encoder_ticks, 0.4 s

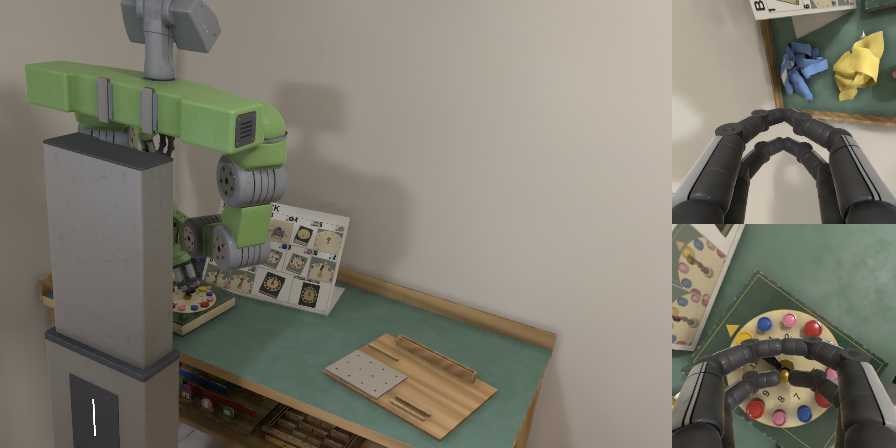R joints -63 11 52 25 23 -125 -109, 366 166 882, 22 -34 -91, -84 -55 1, 0, tips 18 -7 129, 18 4 129, -18 11 129, -18 -11 129. L joints 35 -10 95 48 67 -134 14, 530 426 1190, 52 1 -85, -84 17 -51, 0, tips 19 4 146, 18 -5 145, -18 -5 146, -18 4 146. Torso joints 781. Base. Camera -1028 -926 1816, 84 40 -37, 46 -88 9
1333,2178,2635,2335,2307,630,813,0,18,-7,129,18,4,129,-18,11,129,-18,-11,129,2450,1933,3131,2595,2816,526,2204,0,19,4,146,18,-5,145,-18,-5,146,-18,4,146,781,0,0,2048

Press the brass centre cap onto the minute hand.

1333,2182,2626,2334,2303,638,810,0,18,3,122,18,-12,118,-18,-5,119,-18,5,119,2450,1935,3129,2594,2815,527,2204,0,19,-26,126,18,34,116,-18,34,116,-18,-35,116,781,0,0,2048
